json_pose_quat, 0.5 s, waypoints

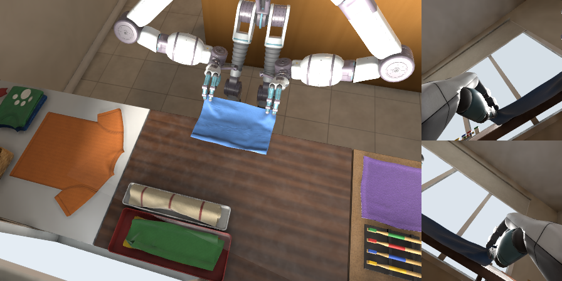R 433 -138 828, 91 0 -42, 42 1 91, 0, tips 21 54 151, 32 69 154, 6 66 152. L 440 143 827, 91 0 -41, -41 0 -91, 0, tips 21 -52 154, 33 -63 155, 6 -63 154. Base. Camera 1102 118 1812, -42 -17 -89, -26 96 -7
{"right": {"position": [0.433, -0.138, 0.828], "rotation": [0.384, 0.592, 0.598, 0.380], "gripper": 0.000, "thumb": [0.021, 0.054, 0.151], "index": [0.032, 0.069, 0.154], "middle": [0.006, 0.066, 0.152]}, "left": {"position": [0.440, 0.143, 0.827], "rotation": [0.386, -0.594, 0.594, -0.382], "gripper": 0.000, "thumb": [0.021, -0.052, 0.154], "index": [0.033, -0.063, 0.155], "middle": [0.006, -0.063, 0.154]}, "base": [0.000, 0.000, 0.000]}

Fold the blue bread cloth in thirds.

{"right": {"position": [0.467, -0.139, 0.864], "rotation": [0.385, 0.591, 0.598, 0.381], "thumb": [0.025, 0.075, 0.142], "index": [0.029, 0.051, 0.146], "middle": [0.006, 0.061, 0.150]}, "left": {"position": [0.469, 0.142, 0.858], "rotation": [0.386, -0.594, 0.594, -0.383], "thumb": [0.025, -0.083, 0.140], "index": [0.028, -0.042, 0.146], "middle": [0.007, -0.055, 0.150]}}
